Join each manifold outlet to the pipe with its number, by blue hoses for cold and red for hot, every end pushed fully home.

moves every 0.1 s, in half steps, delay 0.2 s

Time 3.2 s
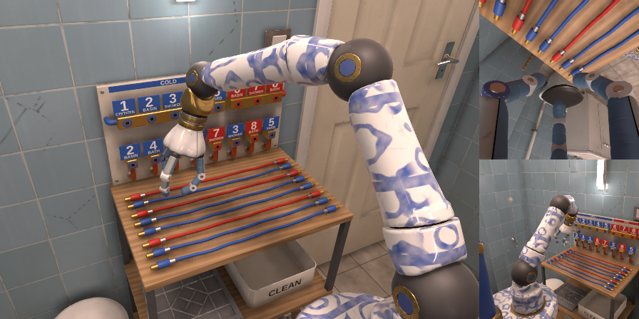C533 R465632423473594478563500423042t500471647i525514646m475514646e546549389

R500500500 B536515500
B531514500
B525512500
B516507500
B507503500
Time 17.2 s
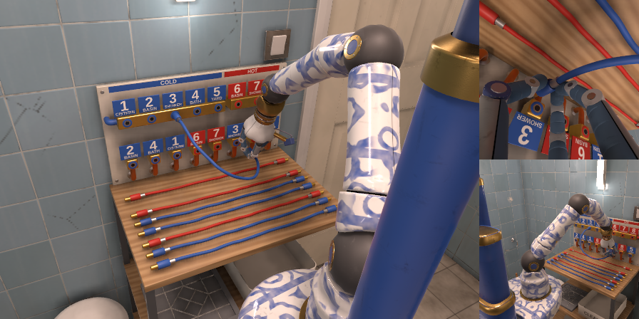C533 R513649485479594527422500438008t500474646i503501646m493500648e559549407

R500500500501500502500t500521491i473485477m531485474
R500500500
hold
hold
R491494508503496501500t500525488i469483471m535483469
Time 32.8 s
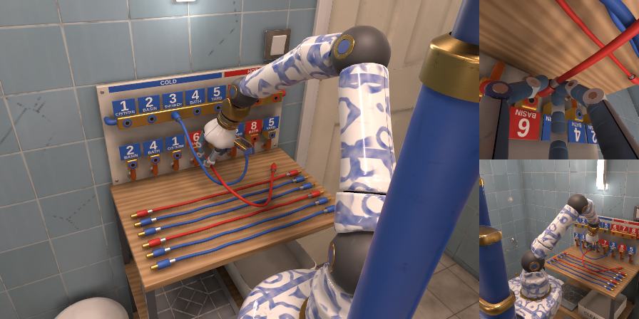C533 R484649471462591518424480438007t500476645i503501646m494502648e554550408

Rt500520491i473486477m531484474
Ri474486478
hold
R498498501t500524488i470484473m534482469
R492494513t500527485i467482467m537480463
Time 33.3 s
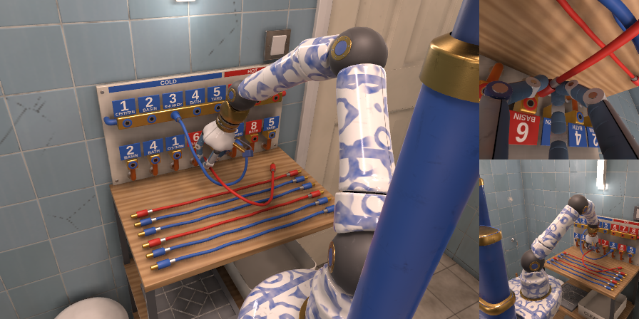C533 R484649471462591518424481438007t500476646i503501646m494502648e554550408

R486490522503500501500t500528485i466482466m538480462
R486492522
R490496514
R495498513
R495500513
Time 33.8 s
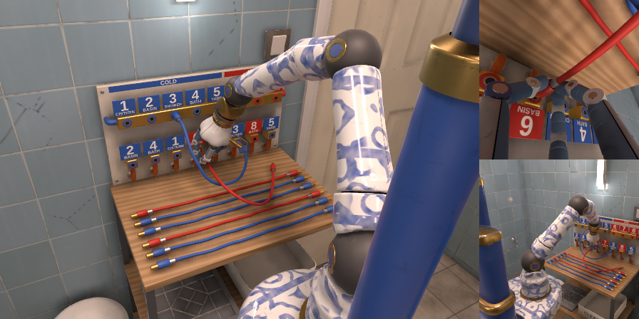C533 R481648475462590519424481438007t500476645i503501646m494502648e552552409

R493500515
R492500517t500529483i465480462m540479458
R490500521t500533480i462479456m542477452
R491500523t500536476i459478449m544476444
R488498528t500537475i458477446m545475441
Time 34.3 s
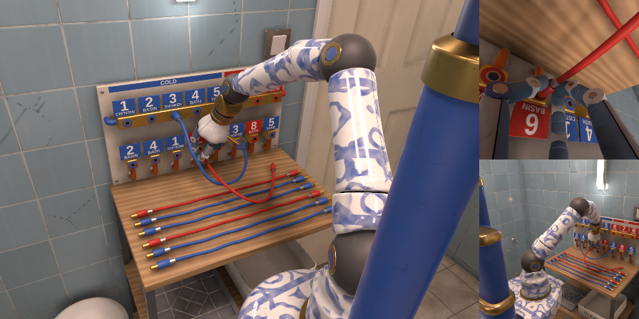C533 R480648478462591519424481438006t500477645i504501646m495502648e551554412

R484500533
hold
hold
R495500513i457475445
R499500503
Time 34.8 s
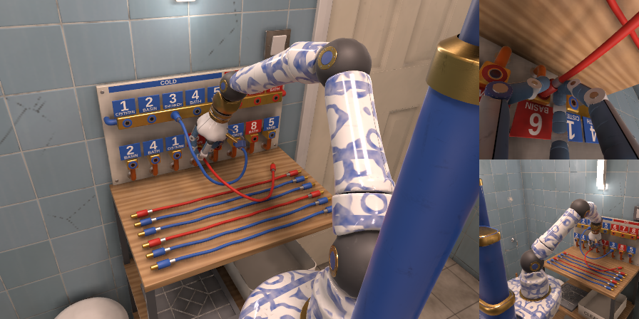C533 R479648480463591518424481439006t500478644i505502646m496503647e550556413

R502500499
R502500496
R502500496
Rt500534478i459477449m543475445
Rt500529483i463479459m540477455
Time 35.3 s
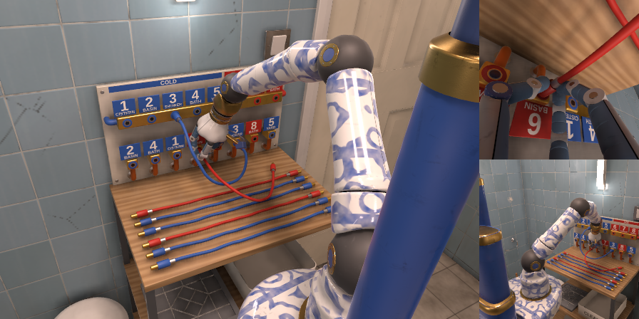C533 R479648479462590519424481438006t500478644i504502646m495503648e551554412

Rt500531482i461478456m542476452
Rt500516491i471484472m533482467
Rt500481500i504503499m501500496
Rt500477498i508505501m494504499
Rt500477497
Rt500487500
Rt500502502i504502501
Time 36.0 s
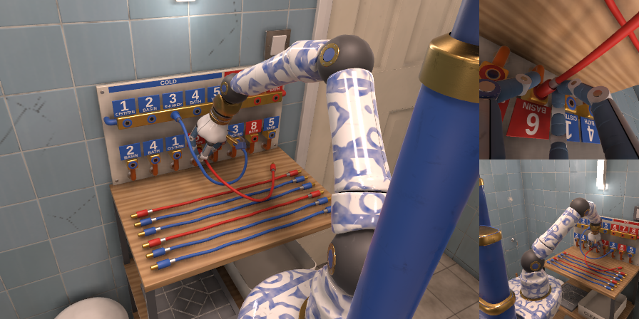C533 R480648479462590519424481438026t500457643i509505646m491505646e551554412

Rt500508503i502501500
Rt500508503i501500500
hold
hold
hold
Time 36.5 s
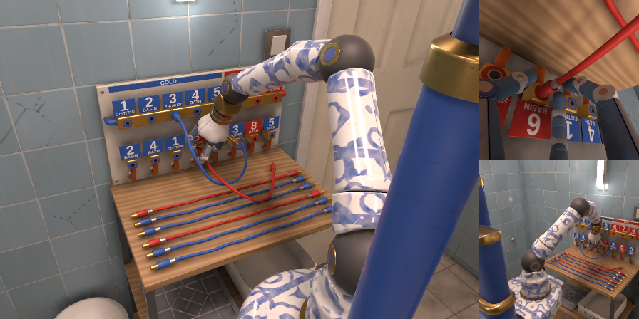C533 R480648479462590519424481438028t500461646i512507647m489506647e551554412

hold
R515476494500502500500t500499500
R536454490501506497500
R564446490504516492500
R588454501505524487500
R604470514503530483500
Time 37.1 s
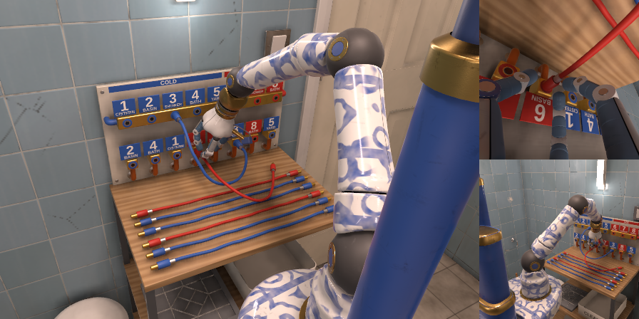C533 R487640477465591523420484442029t500460646i512507647m489506647e554547405

R612488530503532483500
R609510542502532482500
R602530547502532482500
R590554547500532483500
R577572542500530483500
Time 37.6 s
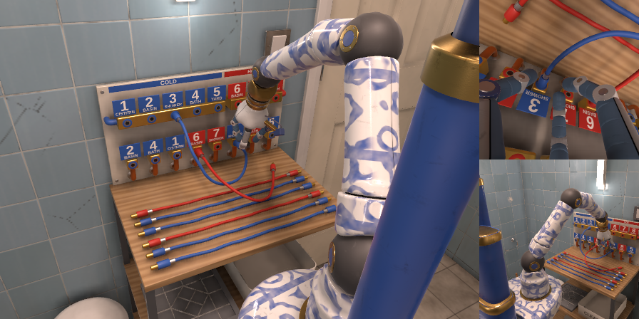C533 R516639485487594533406498467029t500460646i512507647m489506647e555543399

R559572530500522486500
R540560516500514490500
R522534507501508494500
R507512503
hold
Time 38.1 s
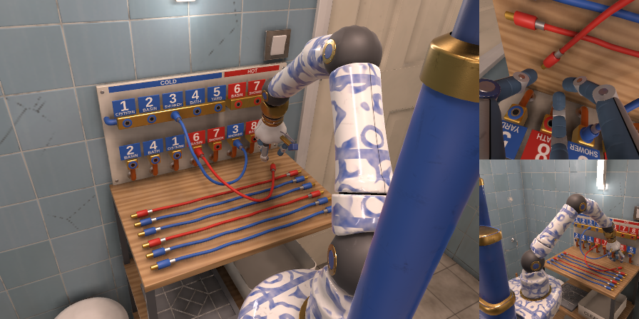C533 R531654492502594533402508484029t500460646i512507647m489506647e551550407

hold
R503520501497500499500t500502500i497499500m503498500
R504542499493500500500t500504500i495498500m505497500
R507550500493502500500t500504500
R506548498494502499500t500504501i495497500m505497500
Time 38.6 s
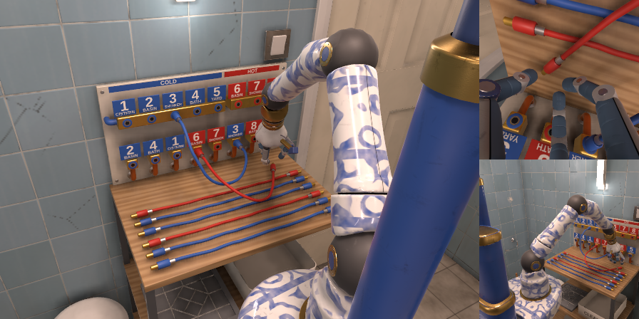C533 R531659492503595531402508484025t500462646i510506647m490505647e551552410

R503538498t500504500i495497499m504498499
R503526498t500505500i496497499
R502512499t500506500i496498499m503499499
R502506499t500505500
Rt500505500
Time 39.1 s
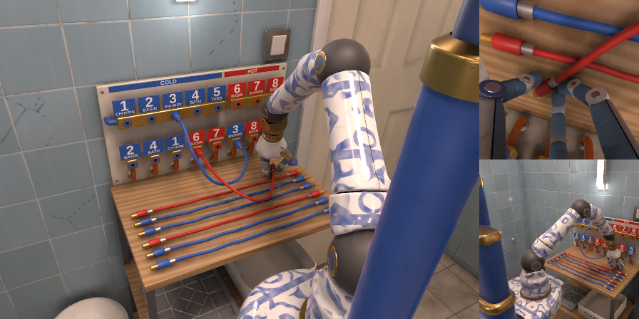C533 R532667492504596529402508485014t500469647i505503646m492502648e550556413

R502500499500498500500t500501500i501501501
R500474493501496502500t500512496i487492491m518492489
R500440483501490502500t500523489i474485477m531484474
R502406472502476503500t500525488i471484474m532483472
R501390466502464506500t500522489i472485476m530484474
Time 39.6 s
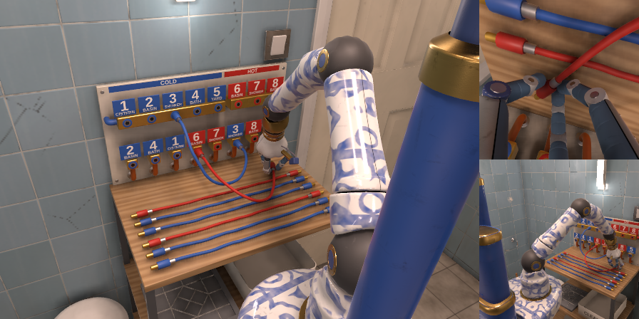C533 R533661490502596529402508481009t500474646i505501646m494502647e552552410

R498384462503460508500t500525488i470484472m533483470
R490382461503460508500t500527486i467482468m535481466
R475384466500464507500t500528485i466482466m536481463
R460392477499468506500
R437410497499472506500
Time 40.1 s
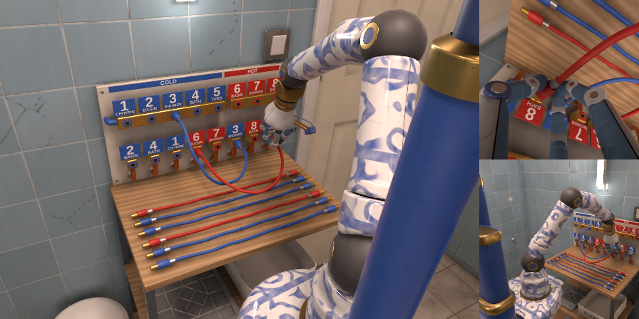C533 R528628480485594530415503448008t500475645i504501645m494501647e563538392

R424432516499478506500
R433466529498488504500
R450494529498494501500
R472504519
hold
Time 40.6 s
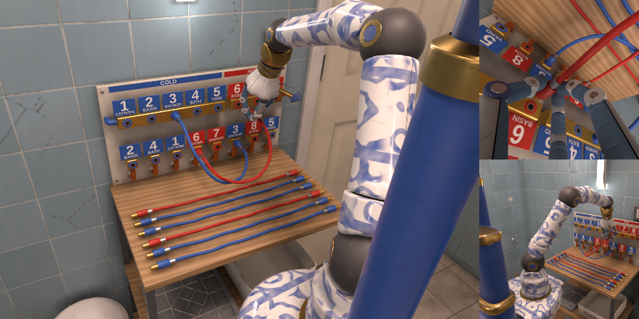C533 R513617484479594526423500437008t500475645i504501645m494501647e560540396

Rt500523489i471484474m532484472
Rt500519492i475486479m528486477
R499500503t500523489i471484474m532483472
R496498508499504498500t500527486i468482468m535481466
R491496511496506498500t500528485i467482467m536481464
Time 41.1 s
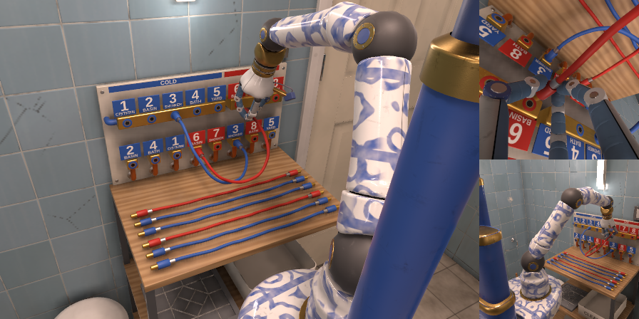C533 R512617485479594526423500437008t500474645i504501645m494501647e560541397

R489496515493506497500
R488496518493504497500
R488496518496502498500
R492498513
R493500512
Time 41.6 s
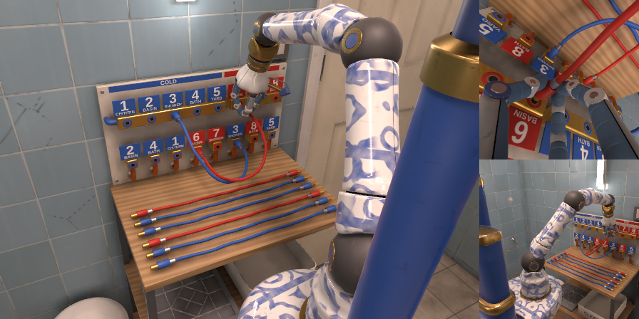C533 R509616489482596522420499440008t500475645i504501645m494501647e556545403

R495500513
R493500515
R494500516t500529484i465481464m537480461
R491500523t500533480i462479457m540478454
R490500524t500536477i460478451m542477448
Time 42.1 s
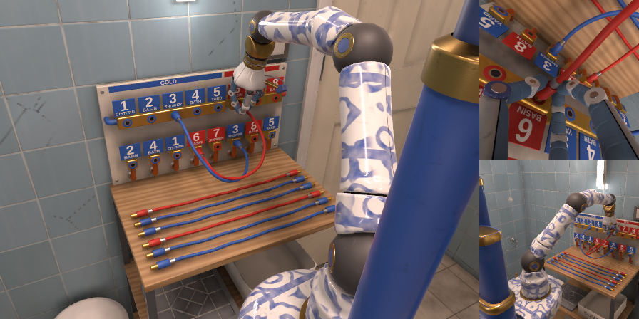C533 R508617493482596522420499440007t500475645i505502646m495502647e554548406

R488500528t500537476i458477447m542476445
R485500532
R488500528
R488500525
R495500513
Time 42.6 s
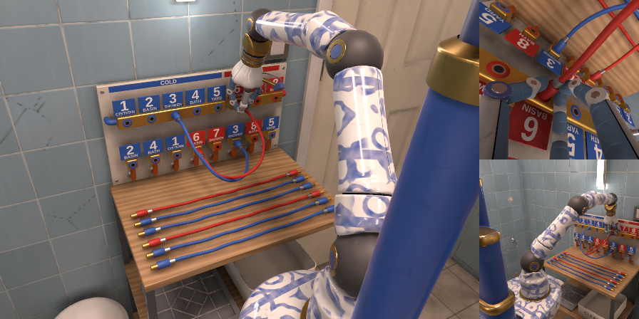C533 R507616495483596521419499441007t500477644i507503646m497504646e552552409

R499500503
R502500499
R502500496
hold
hold
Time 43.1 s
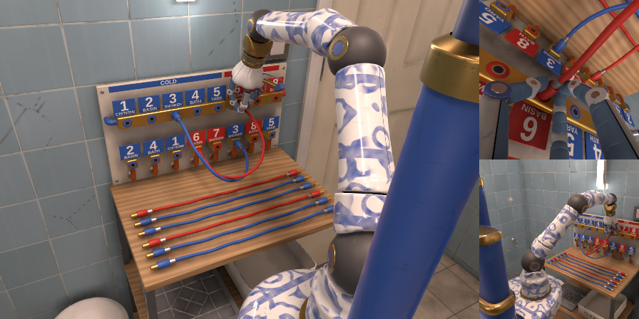C533 R507616494482596523420499440007t500477644i505503646m496503646e554549407

Rt500531481i461478455m539477453
Rt500526486i465480465m535479463
R502500499t500525487i466481467m534480465
R503500498i466481466
Rt500528485i464480463m536479461
Rt500531481i462478456m539477454
Rt500535478i459477450m541476447
Rt500536476i458476447m542476444
Rt500501497i482490485m519489482
Rt500474499i507504501m493504500
hold
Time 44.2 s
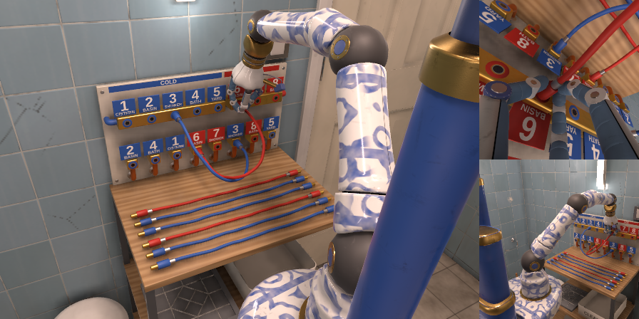C533 R507616494482596523420500440007t500476644i505502646m495503647e554549407

Rt500472499
Rt500497501m495503501
Rt500510502m496502501
Rm498501500
Rt500508502m501500500
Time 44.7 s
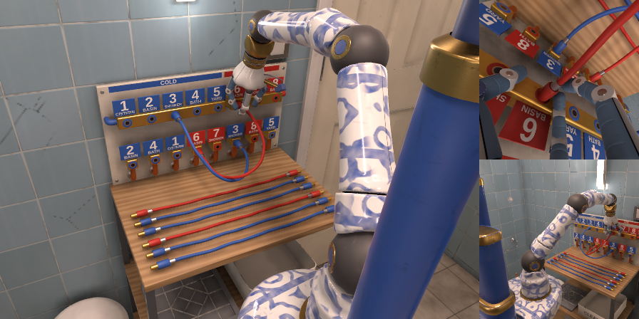C533 R508616494482596523420499440033t500453645i511506646m488507647e554549406

Rm501499500
Rt500500501
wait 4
R498498501
hold
hold
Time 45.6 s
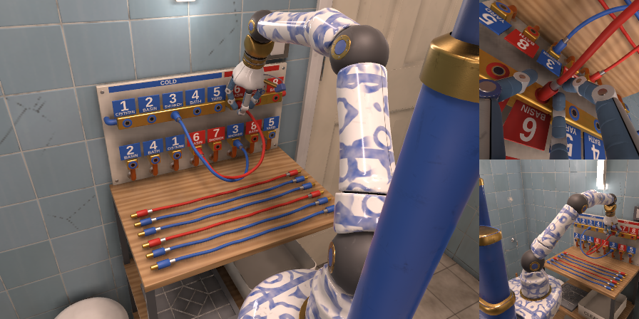C533 R507616494482596523420499440028t500461647i511506647m488507647e554549407

hold
R495472482500496500500
R488444462500490500500
R472432434502474499500
R457438416502458499500
R441456403502452499500e509462450
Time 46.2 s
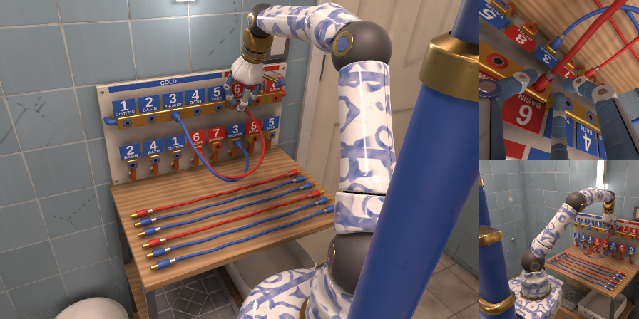C533 R504607486480596522426500433028t500461647i511506647m488507647e554544400

R432476397503450501500e506468452
R427500397503450501500e501476458
R424516397502448499500e495482467
R422530403502448499500
R421538409501450502500
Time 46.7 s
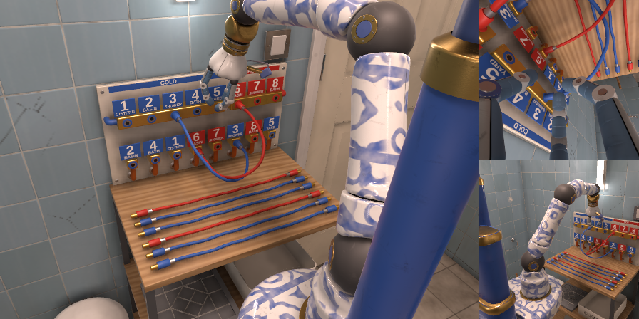C533 R486602459473595514464503407028t500461647i511506647m488507647e555535388

R421544416501452502500
R417550421501450502500
R413558433502450503500
R413566443502452503500
R419580459502452503500
